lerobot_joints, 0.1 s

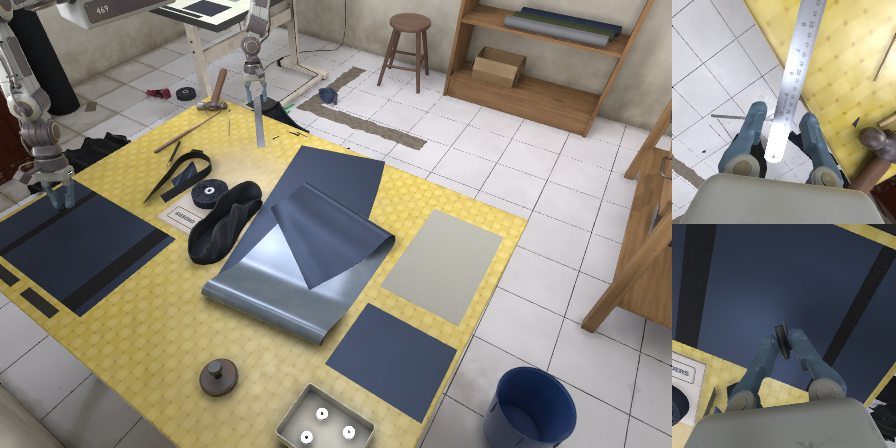R joints 112 37 -9 97 8 9 9, 350 -466 102, 23 -25 -94, -74 -68 0, 11. L joints 84 60 27 115 4 24 -99, 249 272 35, 24 -20 -95, -64 -76 0, 38. Torso joints 590. Base. Camera 1388 -624 846, -45 53 -72, 76 65 0
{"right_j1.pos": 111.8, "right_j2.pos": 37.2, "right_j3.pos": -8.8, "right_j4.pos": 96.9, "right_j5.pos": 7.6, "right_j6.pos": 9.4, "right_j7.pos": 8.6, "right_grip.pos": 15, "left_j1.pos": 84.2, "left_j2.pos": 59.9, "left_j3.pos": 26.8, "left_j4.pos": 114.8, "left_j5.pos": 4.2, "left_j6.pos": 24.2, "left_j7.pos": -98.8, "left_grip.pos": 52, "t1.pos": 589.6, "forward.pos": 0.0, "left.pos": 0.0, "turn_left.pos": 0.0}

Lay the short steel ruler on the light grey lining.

{"right_j1.pos": 111.8, "right_j2.pos": 37.2, "right_j3.pos": -8.8, "right_j4.pos": 96.9, "right_j5.pos": 7.7, "right_j6.pos": 9.4, "right_j7.pos": 8.6, "right_grip.pos": 0, "left_j1.pos": 79.5, "left_j2.pos": 57.6, "left_j3.pos": 27.2, "left_j4.pos": 111.6, "left_j5.pos": 0.3, "left_j6.pos": 24.2, "left_j7.pos": -99.4, "left_grip.pos": 45, "t1.pos": 589.6, "forward.pos": 0.0, "left.pos": 0.0, "turn_left.pos": 0.0}
